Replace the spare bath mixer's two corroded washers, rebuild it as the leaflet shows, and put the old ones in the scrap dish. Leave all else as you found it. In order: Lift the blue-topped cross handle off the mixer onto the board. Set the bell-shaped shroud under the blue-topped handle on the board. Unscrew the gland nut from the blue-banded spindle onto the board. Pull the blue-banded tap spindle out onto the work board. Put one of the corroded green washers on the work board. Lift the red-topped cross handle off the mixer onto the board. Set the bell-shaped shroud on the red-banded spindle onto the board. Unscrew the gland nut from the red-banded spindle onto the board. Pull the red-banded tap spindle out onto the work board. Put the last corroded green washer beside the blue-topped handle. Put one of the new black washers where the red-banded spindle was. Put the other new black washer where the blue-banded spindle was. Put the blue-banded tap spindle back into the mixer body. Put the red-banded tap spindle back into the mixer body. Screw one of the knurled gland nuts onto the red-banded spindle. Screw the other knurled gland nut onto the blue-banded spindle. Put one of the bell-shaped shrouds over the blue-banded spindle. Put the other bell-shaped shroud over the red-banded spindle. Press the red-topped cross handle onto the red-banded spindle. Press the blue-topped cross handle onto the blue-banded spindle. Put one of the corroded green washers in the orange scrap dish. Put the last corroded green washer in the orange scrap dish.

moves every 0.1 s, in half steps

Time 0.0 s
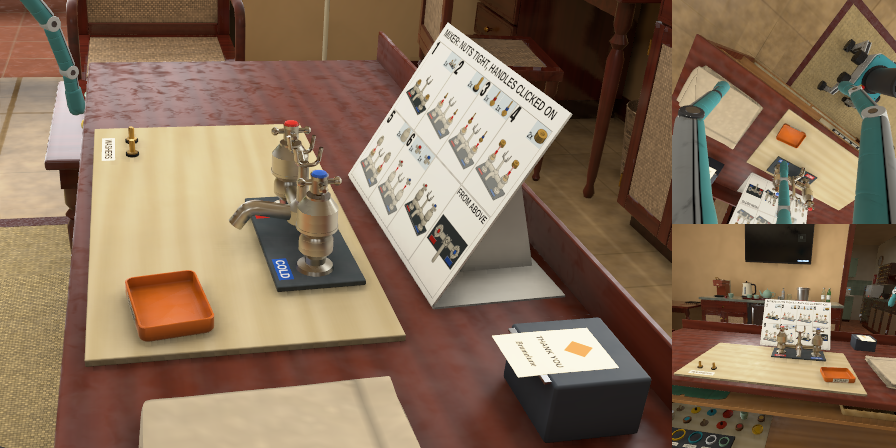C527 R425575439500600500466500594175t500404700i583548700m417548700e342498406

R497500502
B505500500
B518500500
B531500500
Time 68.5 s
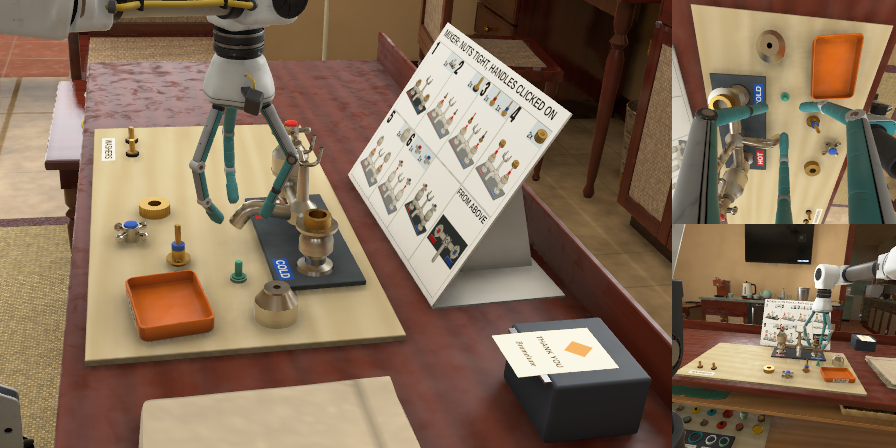C527 R475624513501600500402501520060t500463699i531518699m469518699e411542450

R517390566
R521404585498502501500
R526418599
R530440611
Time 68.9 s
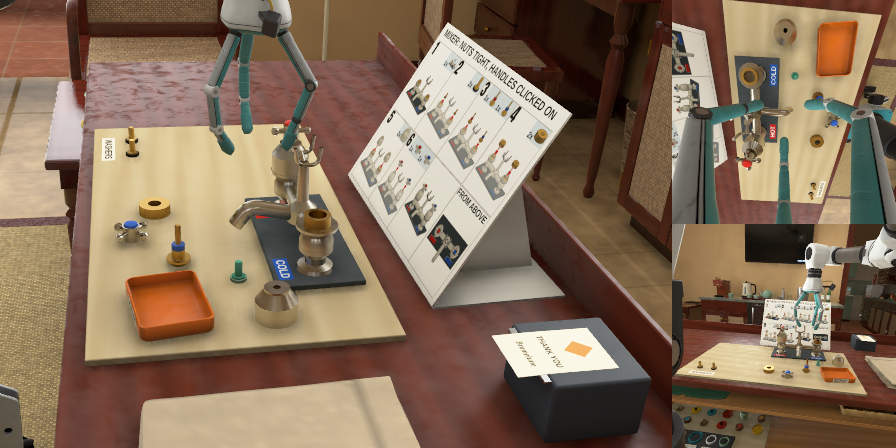C527 R478606527500600500402500521072t500458699i536521699m464521699e419539460

R533460619
R533486623
R532506622500502500500
R529528604
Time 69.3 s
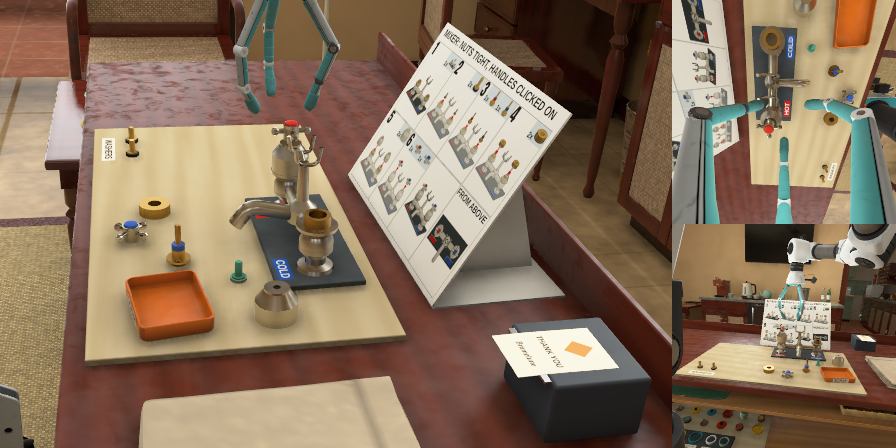C527 R485601548499600500402499522072t500458699i536521699m464521699e427537481

R522544583500502497500
R513546550
R505538524
R500522507
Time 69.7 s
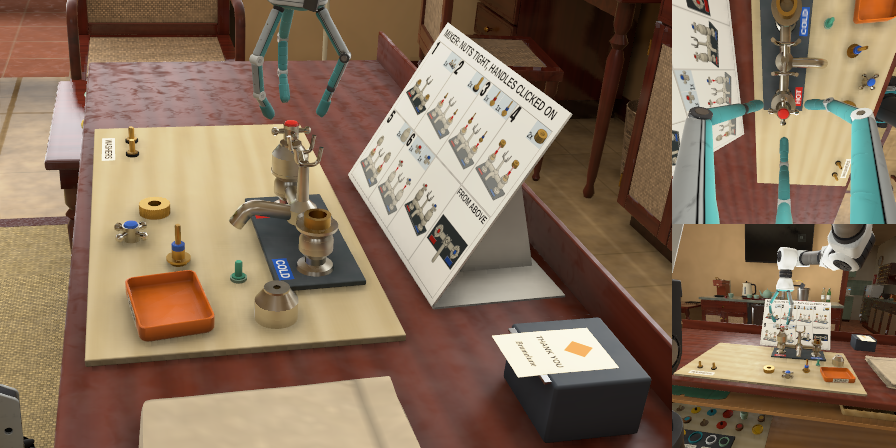C527 R488609559500600500403500522072t500458699i536521699m464521699e429539492

hold
R497504502
hold
hold
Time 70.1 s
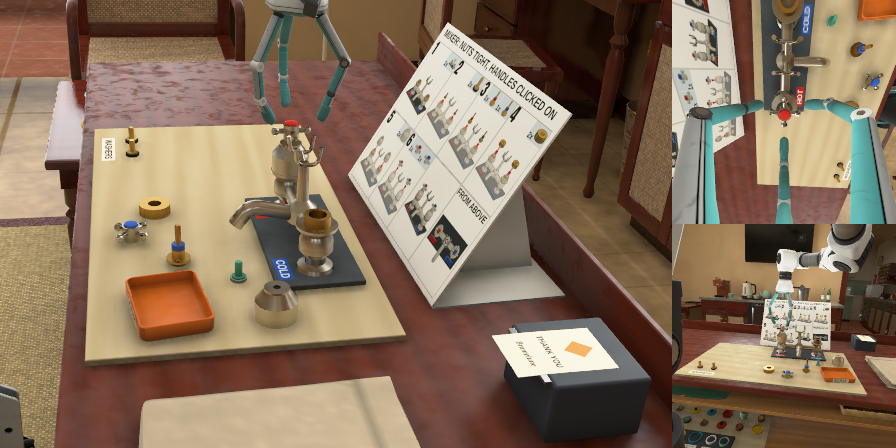C527 R488610559500600500403500522072t500458699i536521699m464521699e429540492

R496518501500504500500
R496536501
R496544501500504500500
R498534501
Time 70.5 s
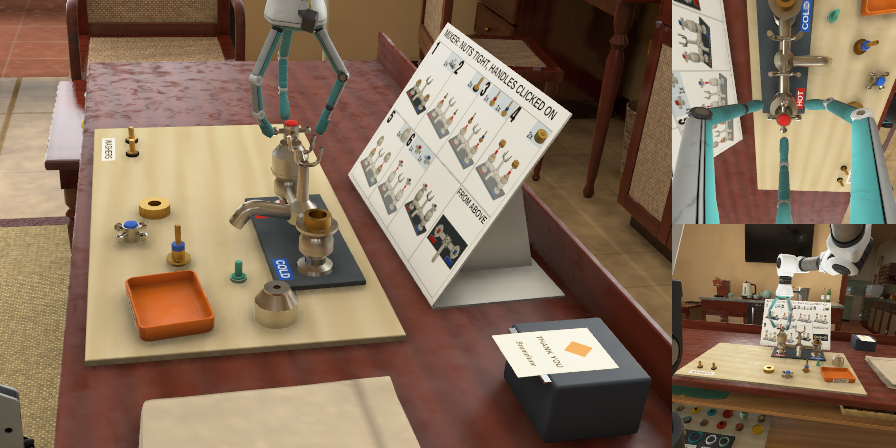C527 R488616559500600500403500524072t500458699i536521699m464521699e428542492

R498520501
hold
hold
Rt500502500i498499500m502499500
Rt500505500i496498500m504497500
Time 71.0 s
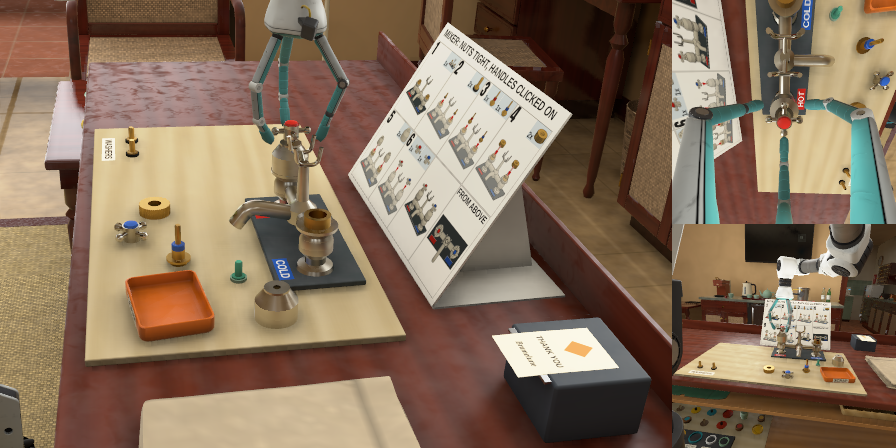C527 R488617559500600500403500525070t500459699i536521699m464521699e428543493

hold
Rt500505500i496498500m504498500
Rt500504500i496497500m504498500
Rt500504500i496497500
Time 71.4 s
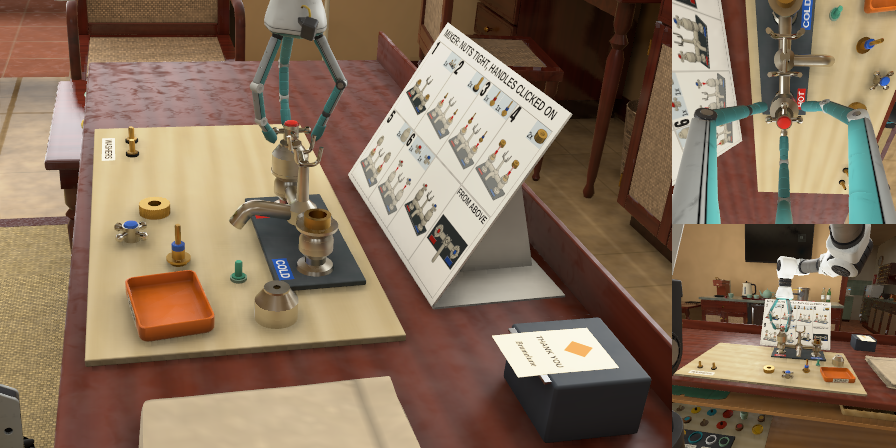C527 R488617559500600500403500525059t500465699i531518699m468519699e428543493

Rt500504500i496497500m499500500
Rt500504500i496498500
Rt500504500i496498500
Rt500504500i496498500
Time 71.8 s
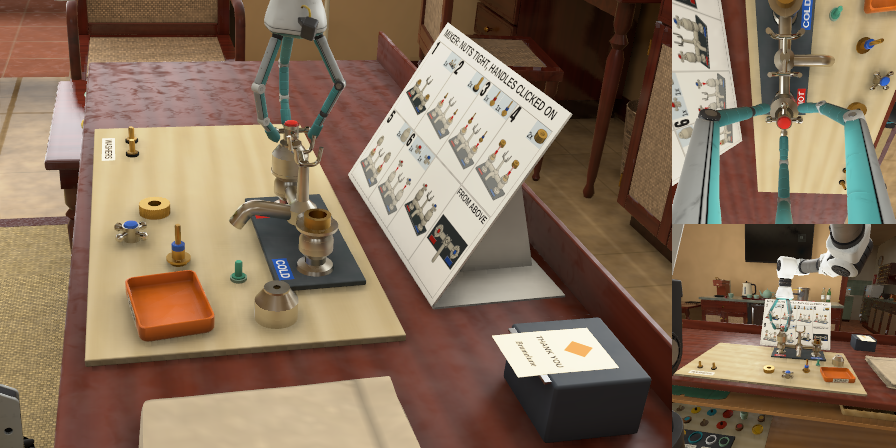C527 R488617559500600500403500525053t500470699i526515699m467519699e428543493

Rt500504500i496498500
Rt500504500i496498500
Rt500504500i496498500
Rt500504500i496498500
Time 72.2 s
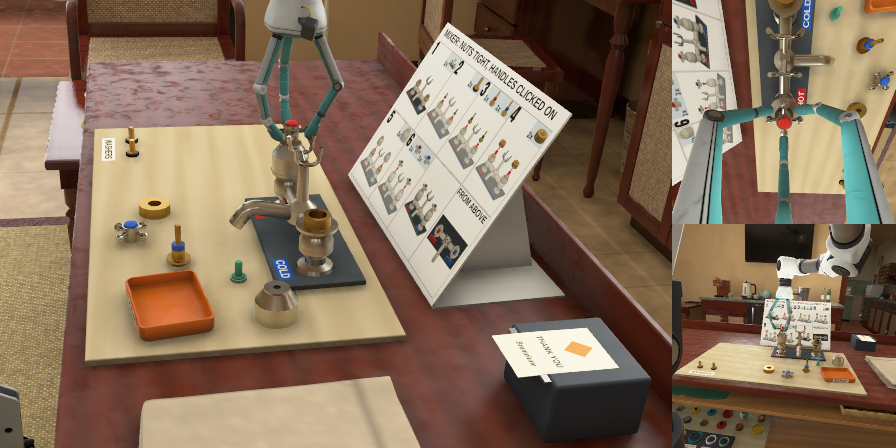C527 R488617559500600500403500525047t500475699i522513699m467519699e428543493

Rt500504500i496498500
Rt500504500i496498500
Rt500504500i496498500
Rt500504500i496498500
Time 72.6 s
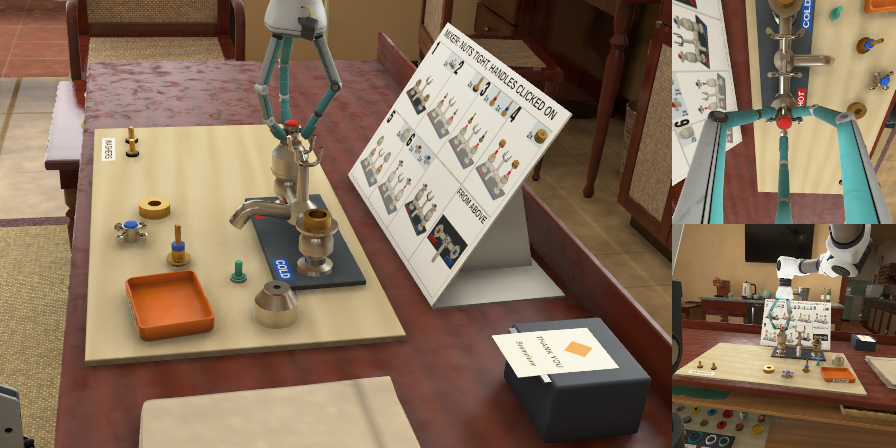C527 R488617559500600500403500525039t500481699i517510699m467519699e428543493

Rt500504500i496498500
Rt500504500i496497500
Rt500504500i496497500
Rt500504500i496497500
